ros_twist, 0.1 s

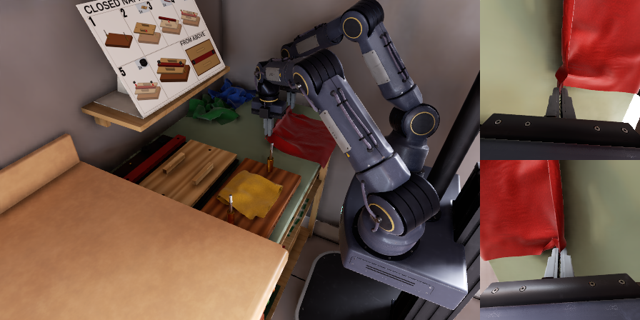R 494 -352 61, -6 -8 -100, 100 0 -6, 2. L 498 -118 61, -6 0 -100, -100 -1 6, 2. Base. Camera 161 797 680, 35 -71 -61, -89 -45 1

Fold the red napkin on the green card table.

right_twist: {linear: {x: 0.144, y: 0.001, z: -0.034}, angular: {x: 0.00, y: 0.00, z: 0.00}}
right_gripper: {position: 0.005}
left_twist: {linear: {x: 0.144, y: -0.004, z: -0.033}, angular: {x: 0.00, y: -0.04, z: 0.00}}
left_gripper: {position: 0.000}
cmd_vel: {linear: {x: 0.000, y: 0.000}, angular: {z: 0.00}}
